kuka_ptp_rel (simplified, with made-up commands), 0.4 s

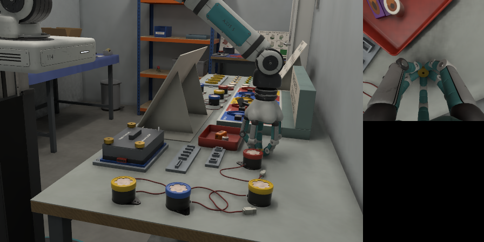R joints -7 69 59 0 51 15, 742 88 815, 0 0 -100, 99 -14 0, 20, tips 0 -19 146, 17 -6 146, 10 14 146, -10 14 145, -17 -6 146. Torso joints 734. Base. Camera 758 -904 1168, -24 93 -28, 97 26 4

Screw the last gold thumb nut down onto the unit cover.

PTP_REL {A1 0.23, A2 -4.54, A3 4.31, A4 -0.05, A5 0.30, A6 -4.19}
GRIP(4.9)
